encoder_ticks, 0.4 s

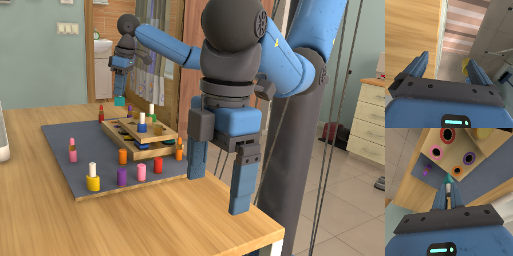R joints 20 -6 120 -4 -107 18, 380 -360 149, 11 -10 -99, 63 77 0, 14. L joints 23 21 91 1 -113 -23, 504 385 185, 0 0 -100, 0 100 0, 94. Torso joints 793. Base. Camera 761 705 409, -52 -79 -32, -85 53 7
2277,1981,3417,2001,836,2250,14,2313,2289,3080,2055,767,1786,94,793,0,0,2048

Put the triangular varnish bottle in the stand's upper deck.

2071,1984,3468,1967,760,2509,12,2314,2289,3080,2056,767,1785,94,793,0,0,2048
